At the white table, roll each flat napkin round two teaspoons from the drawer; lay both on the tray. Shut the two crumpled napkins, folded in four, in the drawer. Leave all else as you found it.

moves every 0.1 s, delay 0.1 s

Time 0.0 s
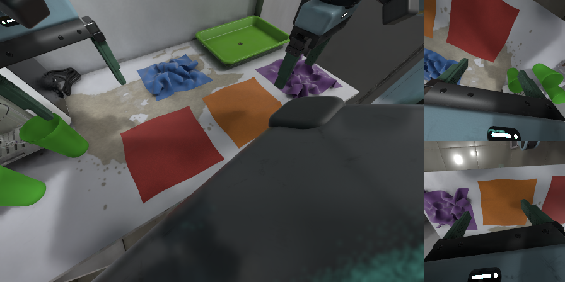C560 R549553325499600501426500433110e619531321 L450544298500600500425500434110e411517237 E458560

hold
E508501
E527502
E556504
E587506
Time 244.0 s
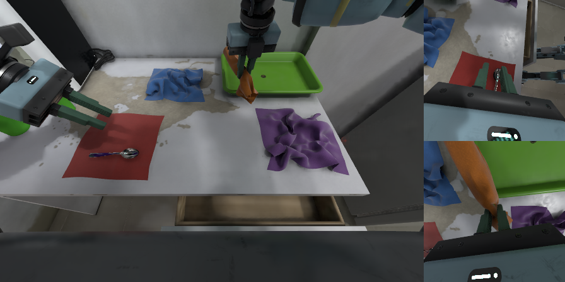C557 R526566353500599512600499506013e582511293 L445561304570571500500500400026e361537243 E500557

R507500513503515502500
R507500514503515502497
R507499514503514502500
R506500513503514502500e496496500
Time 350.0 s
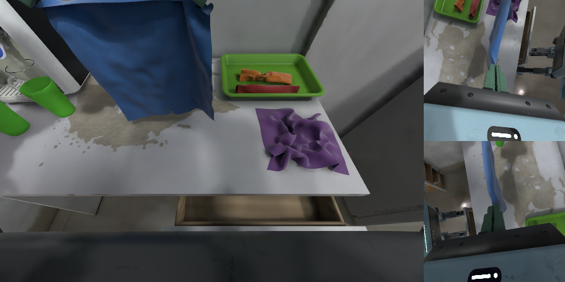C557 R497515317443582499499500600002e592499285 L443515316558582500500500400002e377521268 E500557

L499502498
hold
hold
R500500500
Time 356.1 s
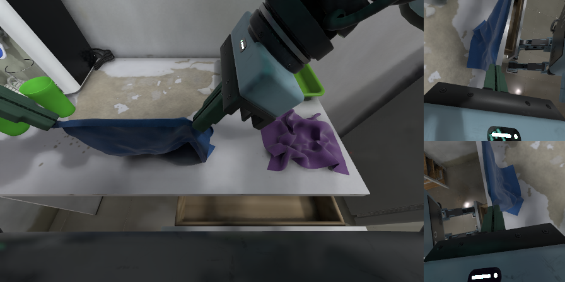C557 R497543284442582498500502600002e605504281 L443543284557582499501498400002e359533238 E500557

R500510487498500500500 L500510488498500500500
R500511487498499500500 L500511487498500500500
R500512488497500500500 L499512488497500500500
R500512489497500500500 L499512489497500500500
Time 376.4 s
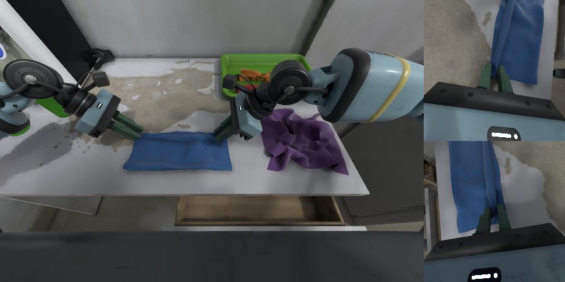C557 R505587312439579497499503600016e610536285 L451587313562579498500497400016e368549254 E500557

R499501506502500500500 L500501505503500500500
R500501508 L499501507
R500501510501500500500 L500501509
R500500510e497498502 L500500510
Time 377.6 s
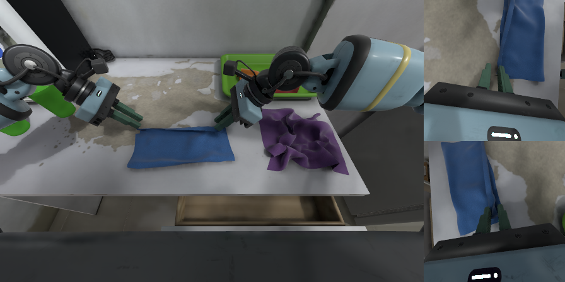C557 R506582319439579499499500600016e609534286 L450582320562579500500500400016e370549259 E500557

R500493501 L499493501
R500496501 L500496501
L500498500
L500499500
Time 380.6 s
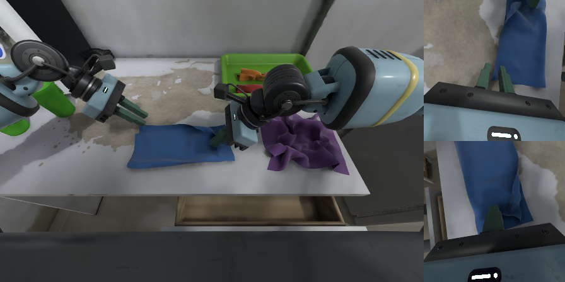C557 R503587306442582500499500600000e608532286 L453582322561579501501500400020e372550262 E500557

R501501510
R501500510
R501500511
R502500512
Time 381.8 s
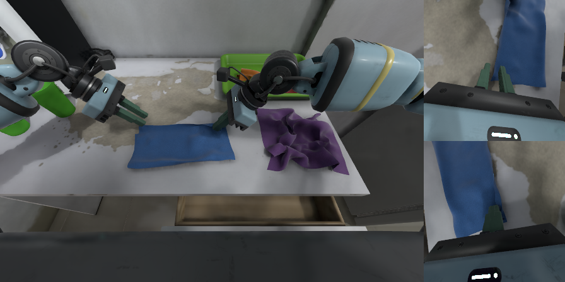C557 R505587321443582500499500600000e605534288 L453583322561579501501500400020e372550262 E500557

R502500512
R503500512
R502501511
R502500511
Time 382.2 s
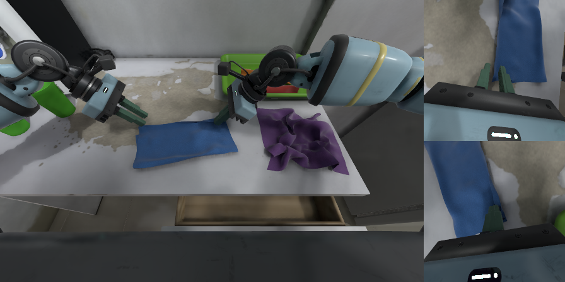C557 R506587326443582499499500600000e603535289 L453582322561579501501500400020e372550262 E500557

R502499511500500500520
R501496508
R500493505
R500490503
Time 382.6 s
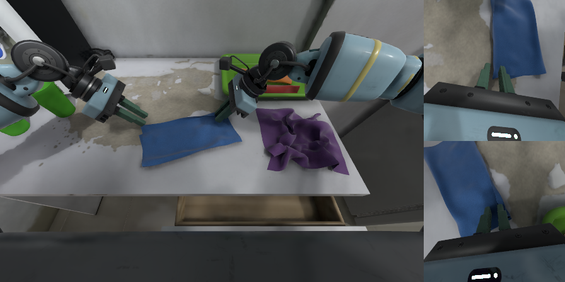C557 R506586330443582499499500600020e602535289 L453582322561579501501500400020e372550262 E500557

R500489502
R500491502
R500493502
R500495501
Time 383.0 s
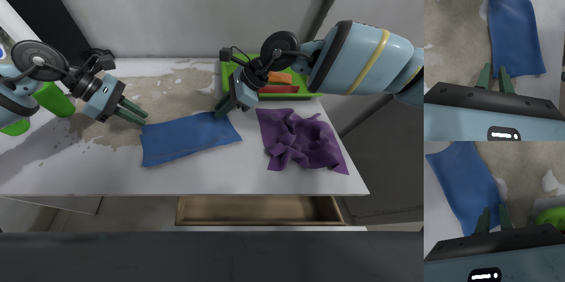C557 R506582331443582499499500600020e602534289 L453582322561579501501500400020e372550262 E500557

R500497500
hold
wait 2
R500500501
R500500502500499500500 L501500500500499500500
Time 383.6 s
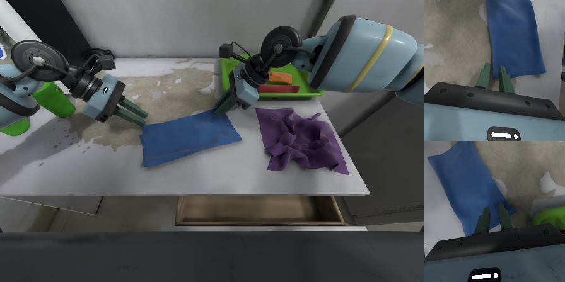C557 R506581331443582499499500600020e602533289 L453583322561579501501500400020e372550262 E500557

R499501502500497499500 L501501500500497500500
R499501503500496499500 L501501500500496501500
R498501504500495499500 L501501500500495501500
R498502505500494498500 L502501500500494501500
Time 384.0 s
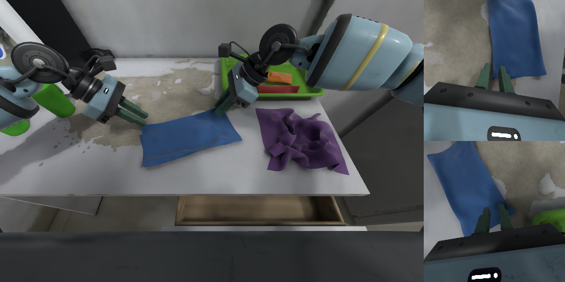C557 R506581332444583497495500600020e599534290 L454583322560580503506500400020e372549261 E500557

R498502506501494498500 L501502499500494501500
R498502506501493498500 L501501499500494502500e498496498
R499503506500493498500 L502501500500493502500
R499503506500493498500 L502501500500493501500
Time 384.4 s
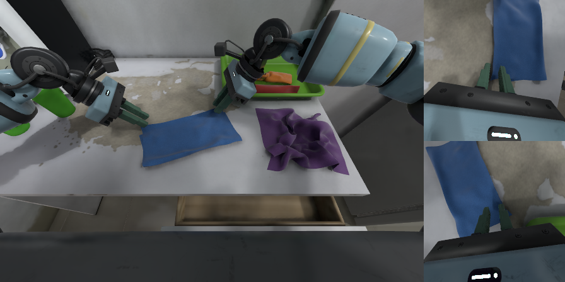C557 R505582335447584492484500599020e594535293 L455583322558581509515500401020e371548260 E500557

R499502507501493498500 L502502500500493501500
R498501506501493498500 L502501499499494501500
R498503505500494498500 L502501499499494501500
R498505504500495499500 L501502500500495502500
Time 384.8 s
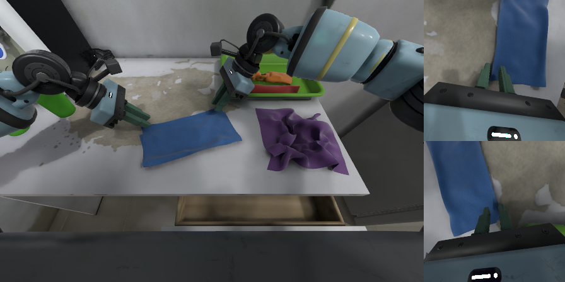C557 R504583338451586487474500597020e589535294 L455584322555582514525499403020e371548260 E500557

R499508503 L500506500500497501500
R500510501 L501508500
R500509500500500499500 L500508500500499500500
R500506500 L500506500
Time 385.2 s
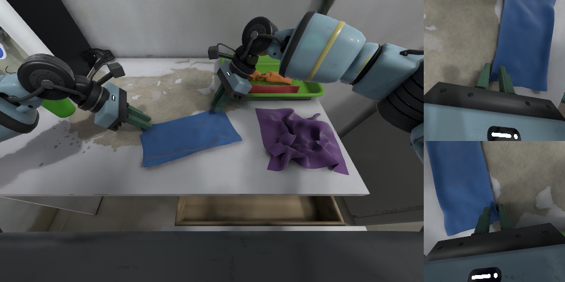C557 R504587338452586485471500596020e587537295 L456587322554583516529500404020e371549259 E500557

hold
hold
hold
R501499501
R501497501
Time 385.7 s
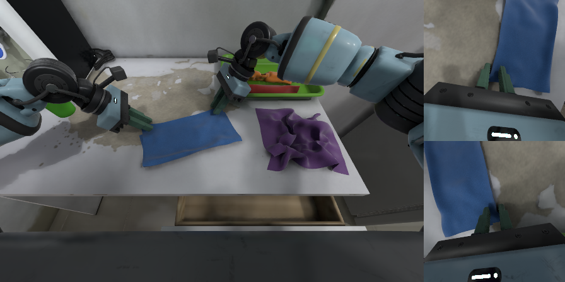C557 R504588339452587485471500596020e587537295 L456588322554583517530500405020e371549259 E500557

R500497502
R499498502501500501500
R499499503
R499501503500500500500
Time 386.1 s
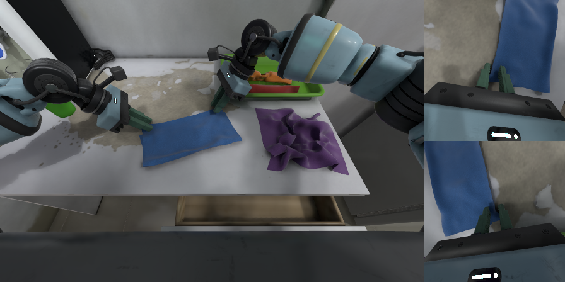C557 R504587339452586486471499596020e587537295 L456588322554583517530500405020e371549259 E500557

R499502502
R500503501
R500502500
hold
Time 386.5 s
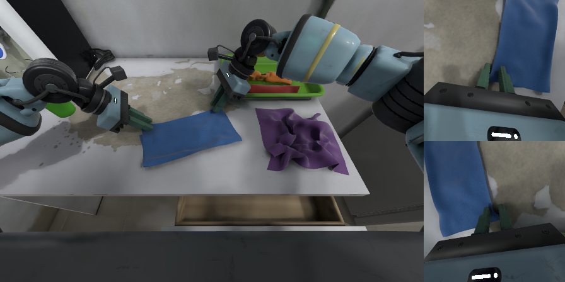C557 R504588340452586485471500596020e586538295 L456588322554583517530500405020e371549259 E500557

hold
hold
R500501500 L500501500
R500502500 L500502500
R500502500 L500502500
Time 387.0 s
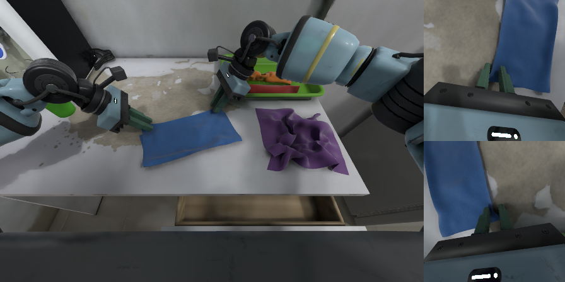C557 R504588340452587485471500596020e586538295 L456588322554583517530500405020e371550259 E500557

R500502500 L500502500
R500502500
R500502500 L500502500
R500502500
R500503500500500500497 L500502499500500500497
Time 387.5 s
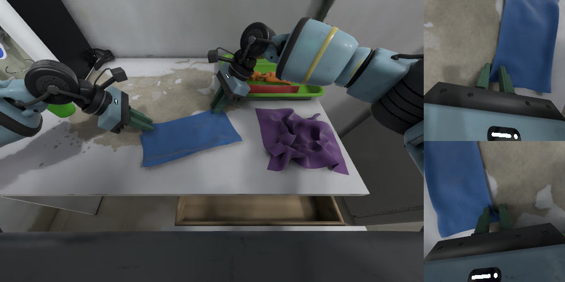C557 R504589340452586486471500596020e586538295 L456589322554583517530500405020e371550259 E500557

R500502499 L501502498
R501502498500500500497 L501502498500500500497
R501502497 L501501498500500501497
R501502498500500500497 L500502498500500501497
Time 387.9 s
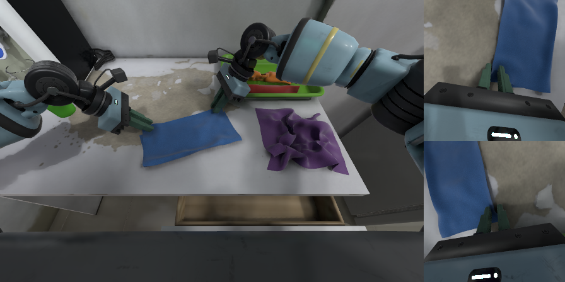C557 R504589340452586486471499596014e587538295 L456589321554583517530500405014e370550259 E500557

R501502498 L501502498500500500497
R501502498500500499497 L500501498500500500497
R501502498 L500502498500500500497
R501503498500500500497
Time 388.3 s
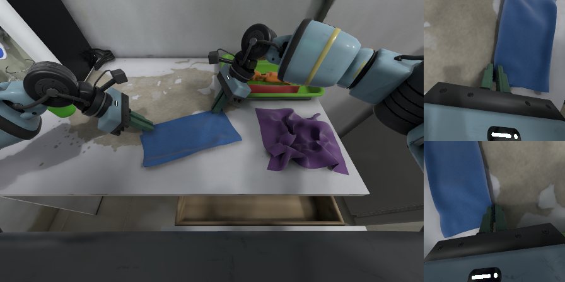C557 R504589339452587486470499596006e587538295 L456589320554583517530500405005e370550258 E500557

R501502499 L500501499499500500497
hold
L500502500
hold
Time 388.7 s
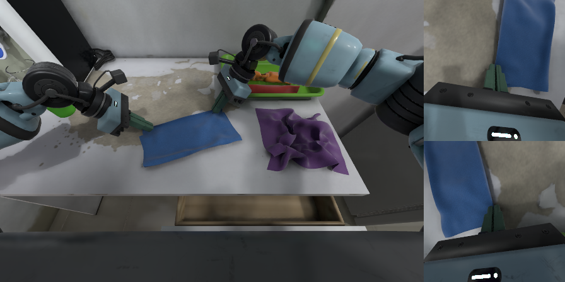C557 R504589338452586486470499596002e588538295 L456589320554582517530500405002e370550258 E500557

hold
R501500499 L500500499500500501506
R501497498499500500500 L500498499
R500492497499500501500 L501494499500500501500
R500487496 L501490498499500502500
R501483493499500501500 L501487496
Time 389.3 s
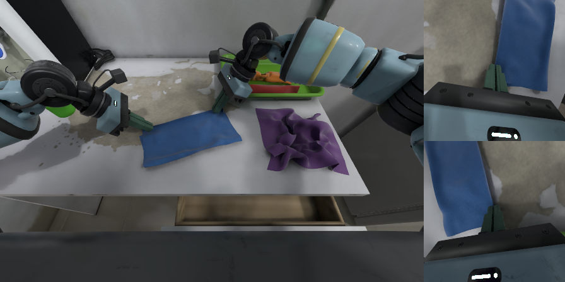C557 R504586337451586485470500596002e589537294 L457587319553583517530500405002e370549259 E500557

R501481491498500502500 L501485495499500502500
R502481488498501501500 L500484494499501501500
R502482485499502500500 L501484492
R502482484499502501500 L501484490499502500500
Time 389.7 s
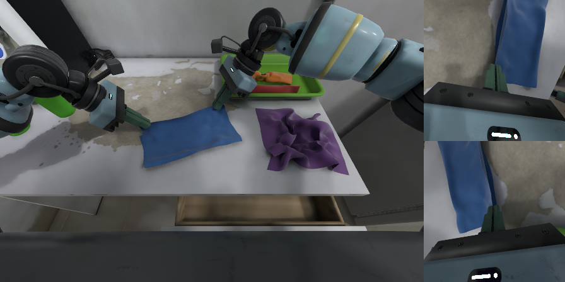C557 R505578332450585484471502596002e593533293 L457580317551585515529499404002e370546259 E500557

R502482484498502501500 L501484490
R502482485498502500500 L500485490499502499500
R501483484498502500500 L500485489
R500485481498502500500 L500485489499502499500
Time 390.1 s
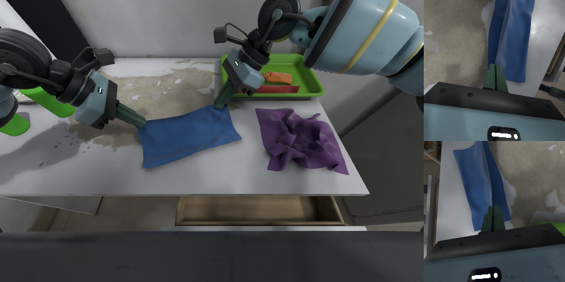C557 R506570326449584484475503597002e598530291 L457574312552585513527498404002e369544258 E500557

R499488479498503500500 L501485489498502499500
R499490479499503501500e511491494 L500487487498503499500
R499491479499503501500 L498489486499503499500
R499490478498503500500 L498489485499503499500
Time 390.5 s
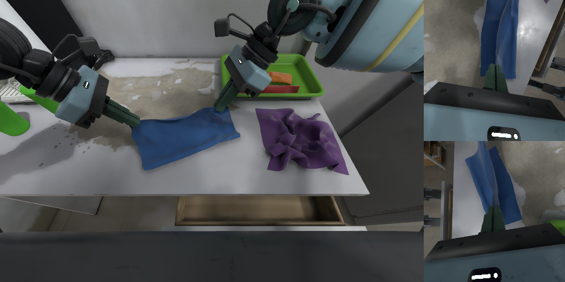C557 R506565316447583484479505598002e603526288 L457567306553584509523496403002e367542256 E500557

R499491478498503500500 L498490484499504499500
R499491478499503500500 L497491484499504499500
R499491478499503501500 L497491483499503499500
R498493477499503501500 L497491483498503499500
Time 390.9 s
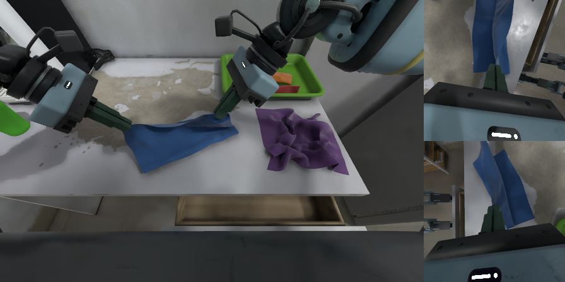C557 R505561306446583486484507598002e606524286 L456563299555583505518495402002e365540252 E500557

R497497477498504500500 L497492484498504499500
R496499477498504500500e505492496 L496494484499504499500
R496500477499503500500 L495497482499504499500e494494487
R496499476499503501500 L494498482498504499500
